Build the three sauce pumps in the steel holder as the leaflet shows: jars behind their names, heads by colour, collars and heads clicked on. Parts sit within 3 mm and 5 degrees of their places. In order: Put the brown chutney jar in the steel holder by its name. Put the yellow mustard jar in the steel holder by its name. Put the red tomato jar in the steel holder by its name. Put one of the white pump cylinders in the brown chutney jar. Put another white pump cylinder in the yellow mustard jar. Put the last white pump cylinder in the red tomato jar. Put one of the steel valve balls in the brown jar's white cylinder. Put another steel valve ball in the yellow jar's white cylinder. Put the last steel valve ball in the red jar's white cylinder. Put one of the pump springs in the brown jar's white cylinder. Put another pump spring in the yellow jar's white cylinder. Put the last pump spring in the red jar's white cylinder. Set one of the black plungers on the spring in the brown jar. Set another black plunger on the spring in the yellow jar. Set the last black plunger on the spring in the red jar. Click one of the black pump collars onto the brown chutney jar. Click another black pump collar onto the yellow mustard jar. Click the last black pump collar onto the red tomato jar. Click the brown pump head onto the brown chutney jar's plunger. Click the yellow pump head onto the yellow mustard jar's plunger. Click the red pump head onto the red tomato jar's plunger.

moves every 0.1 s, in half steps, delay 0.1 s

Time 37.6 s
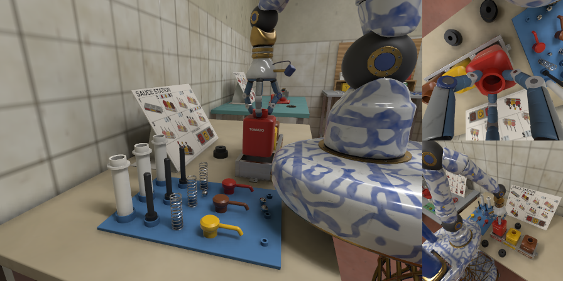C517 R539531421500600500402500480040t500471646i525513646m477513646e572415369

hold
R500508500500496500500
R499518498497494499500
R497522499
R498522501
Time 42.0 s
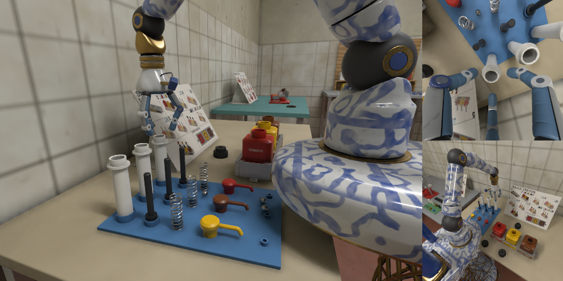C517 R466537399500600500402500480060t500462646i533519647m467519647e528432365

R501506502t500504500i496498500m505497500
R502514504
R502520504t500504501i496498500
R501524502t500504501i496498500m503498500
R501522502t500501500m503498499
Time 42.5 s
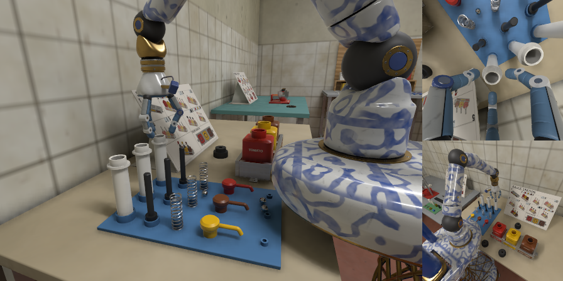C517 R466540399500600500402500480052t500466646i529517647m471516647e527433366

R501516502t500506498i491495497m509495497
R501508502t500502500i499500500m501500500
hold
R500500500t500499501
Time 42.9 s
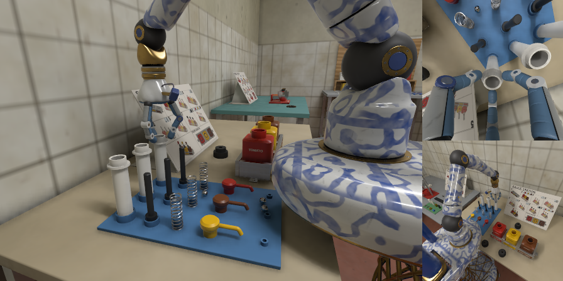C517 R466544399500600500402500480039t500471646i523514645m477513645e525434366

hold
Rt500503500i498499500m502499500
Rt500505500i496497500m504497500
Rt500505500
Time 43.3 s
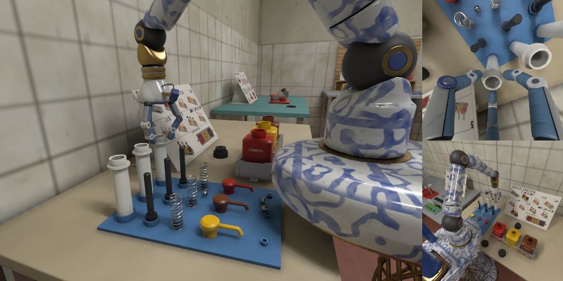C517 R466544399500600500402500480042t500471647i525515646m475515646e525434366

Rt500505500i496497500m504498500
Rt500505500i496498500m504498500
Rt500505500i496498500m504498500
Rt500506500i496498500m504498500
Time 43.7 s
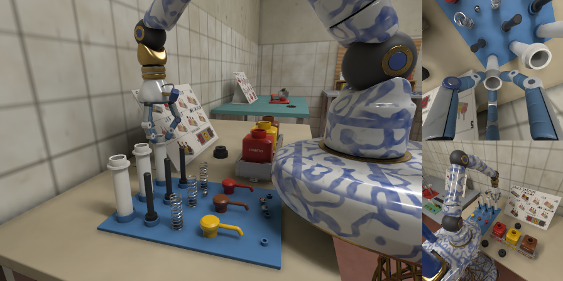C517 R466544399500600500402500480031t500478647i521512647m480512647e525434366

Rt500503499i497498499m503498499
Rt500506497i491495496m508495496
Rt500510495i486491493m514492493
Rt500511495m514492493
R500496500
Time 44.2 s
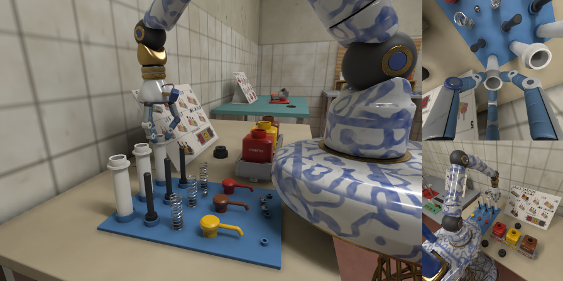C517 R466544399500600500402500480028t500479647i520511646m481511646e525434366

R500490500i486493493
R500474500m512492494
R506456504
R524440517
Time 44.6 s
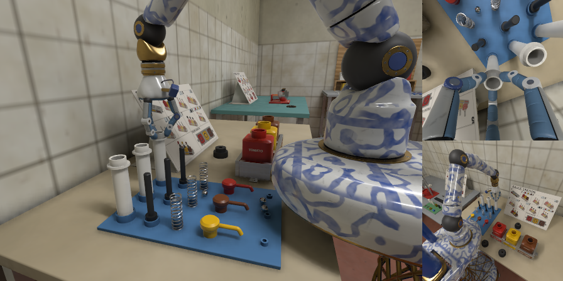C517 R466540399500600500402500480028t500479646i519511646m481511646e526433366

R544432537
R564440556
R578450567
R585458572
